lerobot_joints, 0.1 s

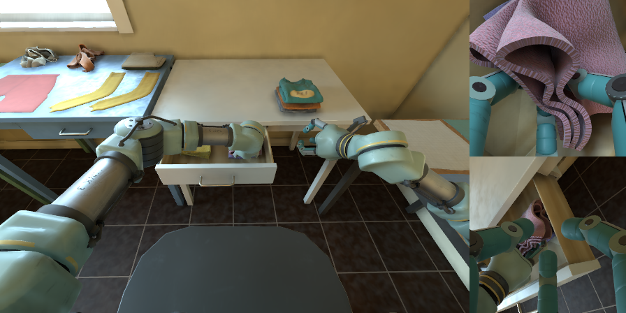R joints 40 55 -40 134 61 -86 -110, 534 -229 889, 78 24 -57, -55 -17 -82, 28, tips 0 -22 147, 19 11 147, -19 11 147. L joints 78 3 -102 76 69 -82 -70, 630 -44 728, 56 0 -83, 83 0 56, 12, tips 0 15 145, 11 -8 145, -10 -8 145. Torso joints 262. Base. Head 0 49. Camera 104 -2 1295, 66 0 -75, 0 -100 0
{"right_j1.pos": 40.3, "right_j2.pos": 54.9, "right_j3.pos": -39.6, "right_j4.pos": 133.9, "right_j5.pos": 60.6, "right_j6.pos": -86.0, "right_j7.pos": -109.7, "right_grip.pos": 20, "right_thumb_x.pos": 0.0, "right_thumb_y.pos": -22.1, "right_thumb_z.pos": 146.5, "right_index_x.pos": 19.1, "right_index_y.pos": 11.3, "right_index_z.pos": 146.6, "right_middle_x.pos": -18.9, "right_middle_y.pos": 11.1, "right_middle_z.pos": 146.8, "left_j1.pos": 77.9, "left_j2.pos": 3.2, "left_j3.pos": -102.0, "left_j4.pos": 75.8, "left_j5.pos": 69.2, "left_j6.pos": -81.8, "left_j7.pos": -70.0, "left_grip.pos": 9, "left_thumb_x.pos": 0.0, "left_thumb_y.pos": 15.2, "left_thumb_z.pos": 144.8, "left_index_x.pos": 11.4, "left_index_y.pos": -8.1, "left_index_z.pos": 145.4, "left_middle_x.pos": -10.4, "left_middle_y.pos": -7.9, "left_middle_z.pos": 145.0, "t1.pos": 262.2, "forward.pos": 0.0, "left.pos": 0.0, "turn_left.pos": 0.0, "pan.pos": 0.1, "tilt.pos": 48.7}

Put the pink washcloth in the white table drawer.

{"right_j1.pos": 40.3, "right_j2.pos": 54.9, "right_j3.pos": -39.6, "right_j4.pos": 133.9, "right_j5.pos": 60.6, "right_j6.pos": -86.0, "right_j7.pos": -109.8, "right_grip.pos": 20, "right_thumb_x.pos": 0.0, "right_thumb_y.pos": -22.0, "right_thumb_z.pos": 146.5, "right_index_x.pos": 19.8, "right_index_y.pos": 11.6, "right_index_z.pos": 146.8, "right_middle_x.pos": -18.8, "right_middle_y.pos": 11.2, "right_middle_z.pos": 146.7, "left_j1.pos": 77.7, "left_j2.pos": 3.1, "left_j3.pos": -101.8, "left_j4.pos": 75.1, "left_j5.pos": 70.8, "left_j6.pos": -81.7, "left_j7.pos": -71.2, "left_grip.pos": 0, "left_thumb_x.pos": 0.0, "left_thumb_y.pos": 3.8, "left_thumb_z.pos": 139.2, "left_index_x.pos": -4.5, "left_index_y.pos": 2.2, "left_index_z.pos": 134.9, "left_middle_x.pos": 4.3, "left_middle_y.pos": 2.5, "left_middle_z.pos": 135.3, "t1.pos": 262.1, "forward.pos": -0.1, "left.pos": 0.0, "turn_left.pos": 0.0, "pan.pos": -0.1, "tilt.pos": 48.7}
